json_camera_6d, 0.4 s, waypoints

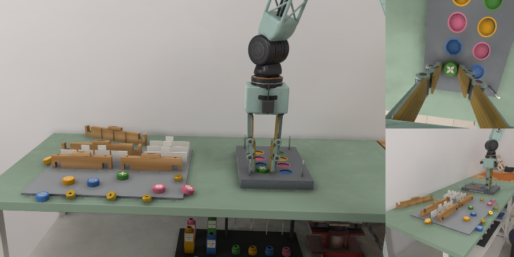R 211 103 1291, 0 96 29, 100 2 -5, 44. Base. Camera 530, 0 -96 -29
{"arm": {"position": [0.211, 0.103, 1.291], "rotation": [0.051, -0.288, 0.956, 0.999, 0.017, -0.048], "gripper": 0.044}, "base": [0.000, 0.000, 0.000]}

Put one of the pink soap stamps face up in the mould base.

{"arm": {"position": [0.211, 0.061, 1.277], "rotation": [0.050, -0.288, 0.956, 0.999, 0.017, -0.048], "gripper": 0.044}, "base": [0.000, 0.000, 0.000]}
